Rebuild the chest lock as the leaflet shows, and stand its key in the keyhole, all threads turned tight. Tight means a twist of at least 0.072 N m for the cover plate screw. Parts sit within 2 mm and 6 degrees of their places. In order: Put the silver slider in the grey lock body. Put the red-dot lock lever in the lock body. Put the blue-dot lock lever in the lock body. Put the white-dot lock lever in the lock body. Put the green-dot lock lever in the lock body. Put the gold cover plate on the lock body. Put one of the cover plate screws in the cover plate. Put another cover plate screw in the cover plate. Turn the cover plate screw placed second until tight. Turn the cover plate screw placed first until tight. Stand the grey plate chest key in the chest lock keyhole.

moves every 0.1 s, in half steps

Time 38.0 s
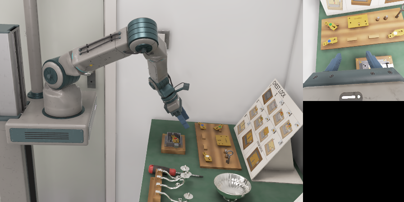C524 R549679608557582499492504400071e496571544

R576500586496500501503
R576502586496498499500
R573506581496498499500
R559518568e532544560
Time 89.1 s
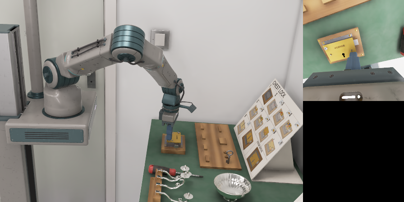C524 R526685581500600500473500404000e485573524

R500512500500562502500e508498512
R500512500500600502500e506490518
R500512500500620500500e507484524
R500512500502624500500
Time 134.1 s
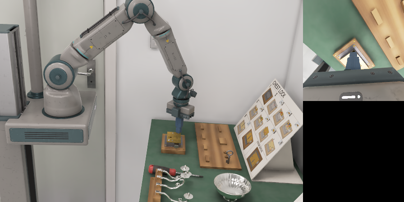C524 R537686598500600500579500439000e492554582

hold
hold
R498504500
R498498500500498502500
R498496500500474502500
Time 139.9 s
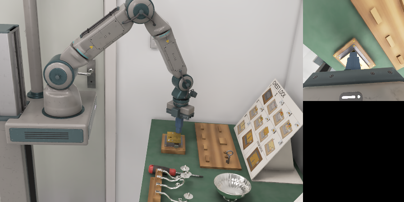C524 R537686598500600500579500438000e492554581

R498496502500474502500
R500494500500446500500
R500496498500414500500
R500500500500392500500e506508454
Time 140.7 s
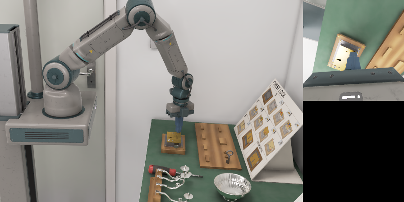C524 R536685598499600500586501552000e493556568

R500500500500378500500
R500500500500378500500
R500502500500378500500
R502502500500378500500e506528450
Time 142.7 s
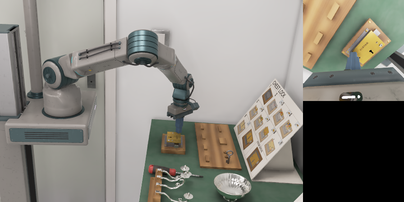C524 R537686598500600500419500441000e497578537

R498510500500620500500e500476529
R498510500500624500500e502476531
R498510500500624502500
R498510500500626502500
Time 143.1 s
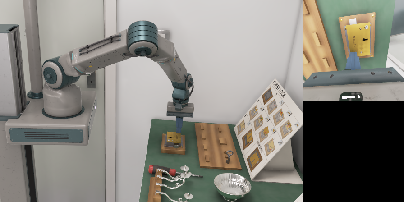C524 R537686598500600500402500521000e496572543

R498510500500626502500e500476537
R498510500500624502500e500478537
R498510500502624500500e500478539
R498510500500626500500e499476543
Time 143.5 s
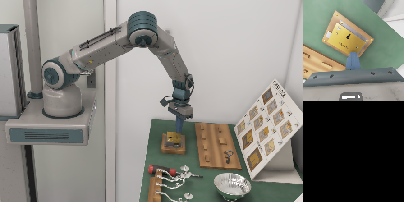C524 R537686598500600500452500588000e496566550

R498510500500626502500
R496510499500624502500
R496510499500624500500
R496512499500626500500e498482547
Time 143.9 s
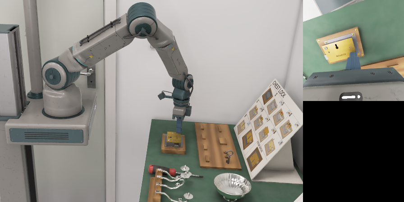C524 R537686598500600500536500593000e495560560

R496512499500626502500e501488545
R496516499500624502500e502490547
R496520499500624500500e503494554
R496524499500626500500e503498554
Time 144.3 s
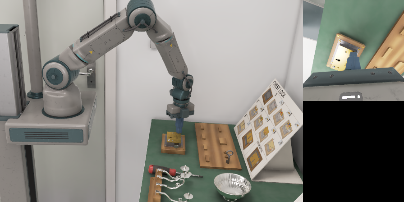C524 R537686598500600500594500533000e494557569

R496524499500626502500e503500554
R498524500500622502500e503504552
R498524500500602502500
R498524500500576502500
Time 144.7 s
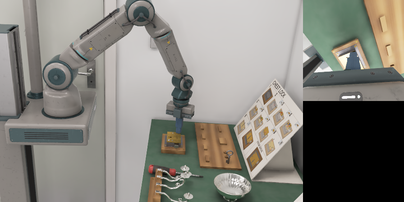C524 R537686598500600500589500454000e492555578

R498524500500544502500
hold
hold
hold
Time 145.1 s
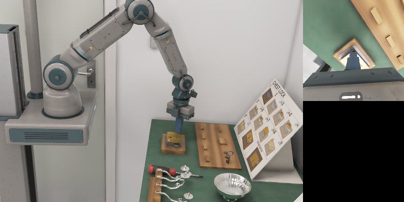C524 R537686598500600500579500438000e492554581

R498510500
R498500500500496500500
R498496500500474500500
R498494500500446500500
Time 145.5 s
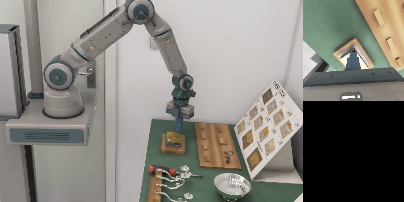C524 R537686598499600500586500448000e492554580

R500496500500414500500e506504462
R500498500500392500500
R500500500500382500500
R500500500500378500500
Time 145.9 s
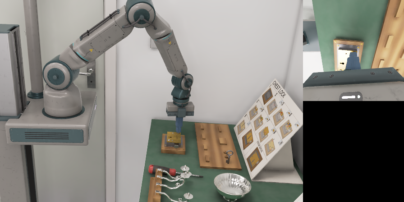C524 R537685598500600500598500521000e493555572

R500500500500378502500e510520445
R500500500500378502500
R500502498502378500500
R500500500502378500500
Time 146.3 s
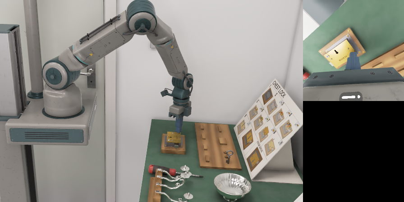C524 R536685598500600500547500588000e494559562

R500500500500378500500e506526452
R502500500500378500500
R500502500500378500500
R500500500500378500500e505530456
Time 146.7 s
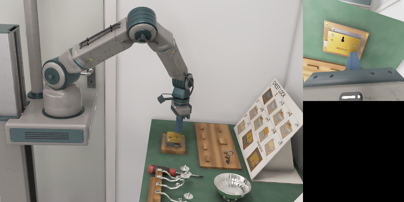C524 R537685598500600500463500593000e495564553

R500500502500378500500
R500502500500378500500
R500502500500378500500e506532464
R500500500500378500500
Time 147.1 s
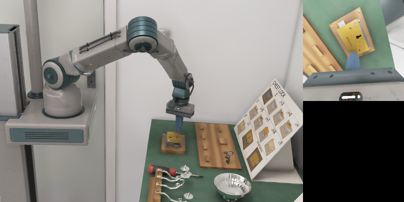C524 R537685598499600500405500532000e496570544

R500500500500378500500e503534466
R500500500500378500500
R500500500500378500500e502532470
R500500500500384500500
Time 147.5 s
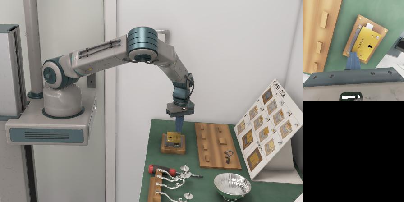C524 R537685598499600500414499449000e496576538

R500504500500418498500
R500508500500458498500
R498512502500494500500e503512497
R500512500500520500500e504508501
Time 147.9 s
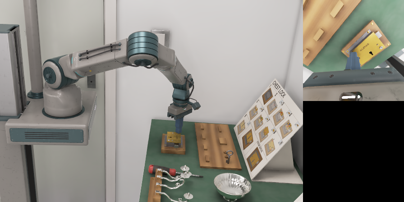C524 R537686598500600500431500428000e497579536

R500510500500562500500e504494511
R500510500500598500500e503482523
R500510500500618502500e502478527
R500510500500622502500e502478529
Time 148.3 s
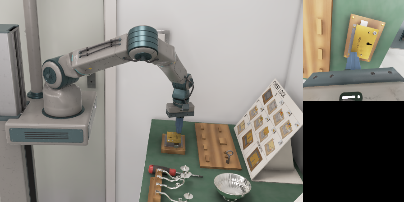C524 R537686598500600500401500488000e497576539

R498510500500624500500e502476531
R498510500500624500500
R498512500500622500500
R498512500502622502500
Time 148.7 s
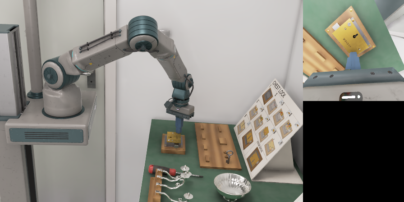C524 R537686598500600499419501558000e496570546

R498512500502622502500e501478535
R496512499500624502500e500480537
R496512499500624502500e500480541
R496512499500622502500e499480545
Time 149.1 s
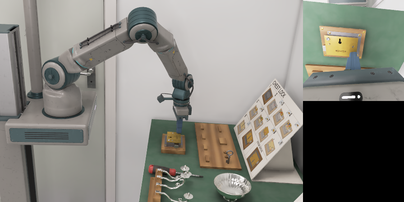C524 R537686598500600500501500600000e496564553

R496512499500622502500e499480545
R498512500500624500500e500482547
R498514502500624500500
R500518500500622500500
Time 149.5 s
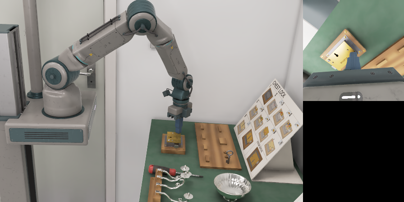C524 R536686598500600500576500565000e495559562

R500526500500610500500
R502534500500600500500
R502538500500596502500e512512539
R502540500500600502500e512514539
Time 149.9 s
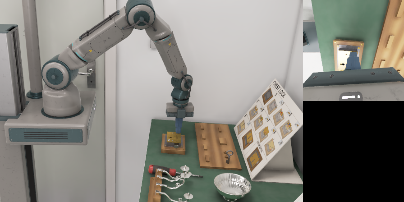C524 R536686598500600500600500502000e494556571

R502540498500602500500e511514543
R502540498500598500500
R500540498500578502500
R500540498500554502500
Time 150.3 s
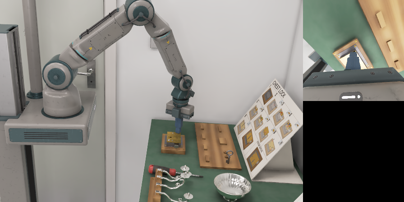C524 R536686598500600500586500449000e493555578

R500540498500530502500
hold
hold
R500518498
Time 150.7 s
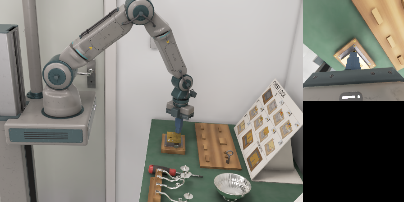C524 R537686598500600500579500439000e492555580

R500498498
R500494498
hold
hold
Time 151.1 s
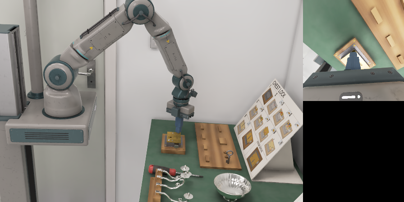C524 R537685598499600500579501438000e492554580

hold
hold
hold
R500486500
R500470500500502500515
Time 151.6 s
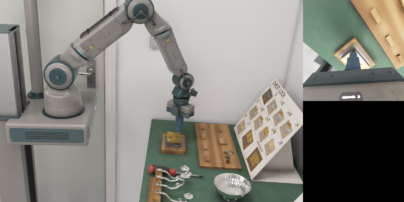C524 R537684598499600500579501438000e491553580

R500456498
R500454498500500500526
R500460500
R500474502
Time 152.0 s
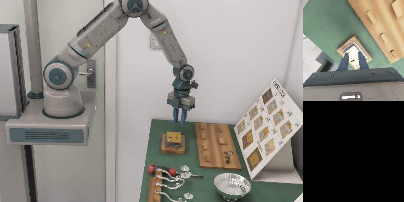C524 R537675598499600500578501438026e486548579

R500488500
hold
R500500500
hold
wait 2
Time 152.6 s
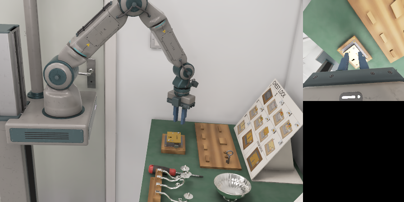C524 R537674598499600500578501438026e485547579

R502502500
R506504509505500497500
R513510523513500495500
R527516538524502491500
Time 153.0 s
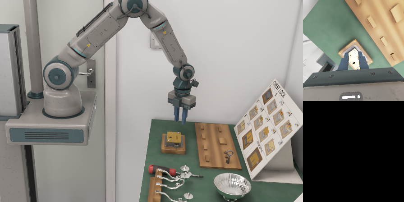C524 R538675601502600506578502438026e486548578

R543518550533504487500e522524462
R560514556539506480500e526530454
R576506555543512472500e527536442
R595494543544520464500e526542426
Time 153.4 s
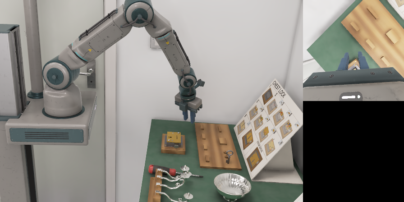C524 R552677612518593532575508435026e491554569

R612482520541528460500e523548413
R623472487533536458500e516554403
R627468449523546458500e510560396
R619468411514554464500e501562390
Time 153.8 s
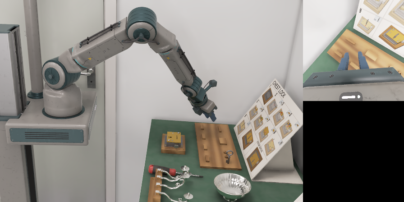C524 R576672608552576539557504418026e495564552

R599472378508558473500e491562388
R574482354501560486500e482562392
R547492346497558497500e475562397
R519502351494552507500e470558408
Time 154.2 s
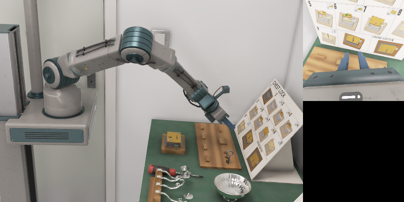C524 R589669583569571518524501403026e491575531

R500508365495544513500e468552420
R485510388499534516500e469544434
R477510413501526516500e472534449
R478508438501518515500e477524462
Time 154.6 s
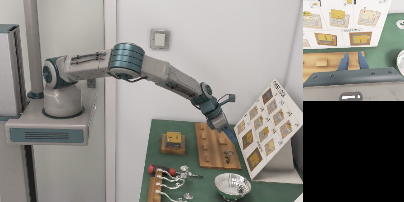C524 R587671558562579499497500400026e485584517

R484506462500510510500e486514479
R492502482499504506500e494508491
hold
hold
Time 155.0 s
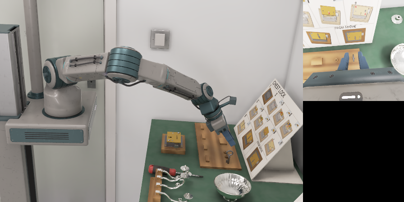C524 R585672554559581497494500400026e483586514

R502502500
R502512500500502500500
R502526502
R501542504
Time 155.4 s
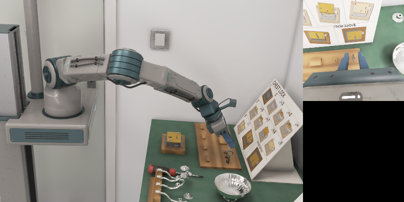C524 R585675555558581496494500400026e484588514

R501550504500502500500
R502548502
R502536502
R500526500
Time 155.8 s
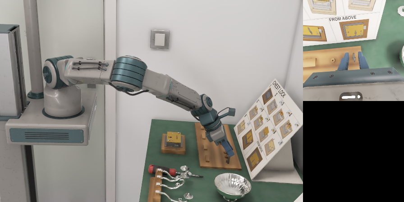C524 R586684555558581496493500400026e487594514

R500518500
hold
hold
hold
R500500502500500500474
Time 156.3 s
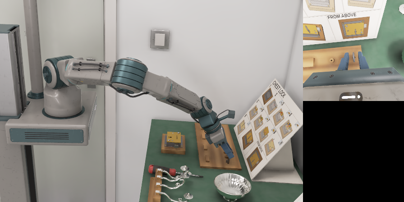C524 R586686555558581496493500400026e487595514

hold
hold
hold
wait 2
R500484500
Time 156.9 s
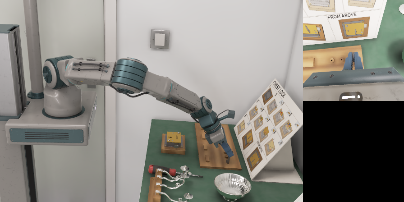C524 R586686555559581495493500400005e487595514

R498464502e487480493
R486438507
R470426516
R446436532
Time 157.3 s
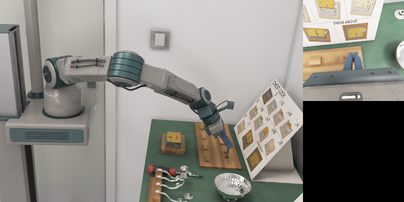C524 R583675557559581496493500400005e484588514

R425460547502500500500
R411484553e473470490
R409494554e479480492
R406500556500500500500e487488495
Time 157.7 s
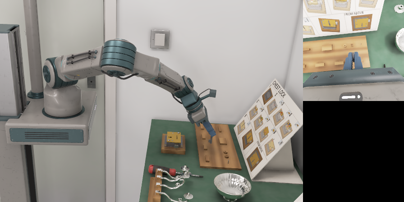C524 R566670567559581496493500400005e478580512

R406500558e492490498
R406500558
R408500556
R410502557500500500500
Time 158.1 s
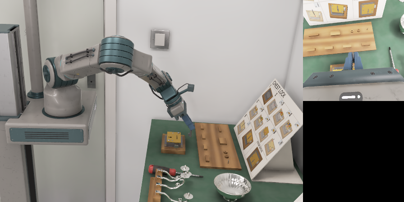C524 R549670577559581496493500400005e477578513

R413506553e516506514
R425514545
R444520535
R469524520
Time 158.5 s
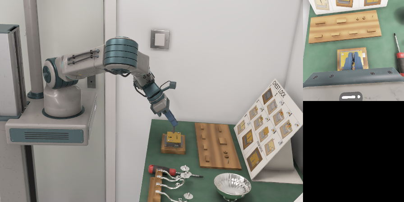C524 R531672587559581496493500400005e481580515

R488524508
R498516500
hold
hold
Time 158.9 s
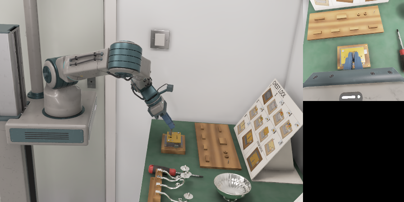C524 R530675588559581496493500400005e483583516

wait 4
R500502500
R500504500
R500506502
R500506502
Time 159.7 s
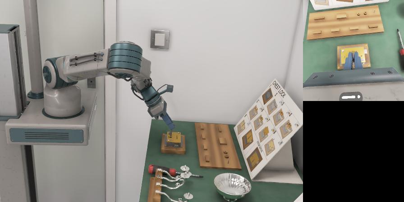C524 R530676588559581496493500400005e484583516

R500506500
R502506500
R500506500
R500508500
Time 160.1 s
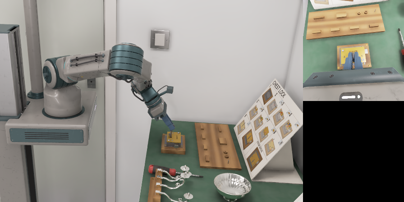C524 R530677589559581496493500400005e484584516

R500508500
R500508500
R500508500
R500510500
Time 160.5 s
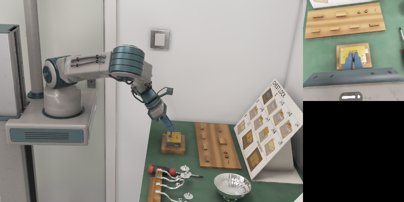C524 R530679589559581496493500400005e485586516

R500512500
R500512500
R500510500
R500510500
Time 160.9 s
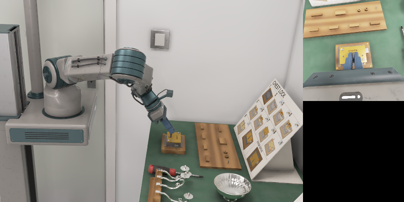C524 R530681589559581496493500400005e486588516

R500512500
R500512500
R498508500
R500500500
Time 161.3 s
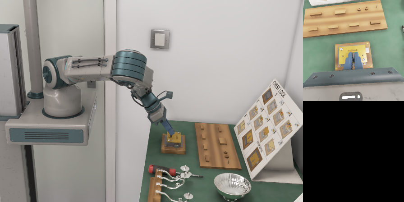C524 R530683589559580496493500400005e487589516

hold
hold
hold
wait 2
R498500500500500500521
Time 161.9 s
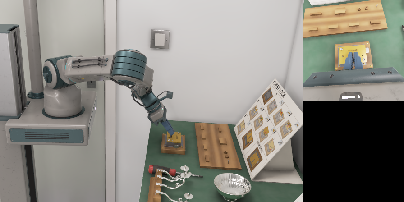C524 R530683589559581496493500400005e487589516

hold
hold
hold
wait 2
R500480500
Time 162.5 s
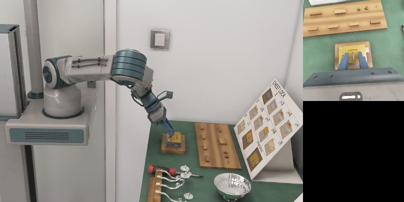C524 R530683588559581496493500400026e487589516

R502458500500500500510
R504430501
R508414500500500500510e459422501
R517412497e455426501
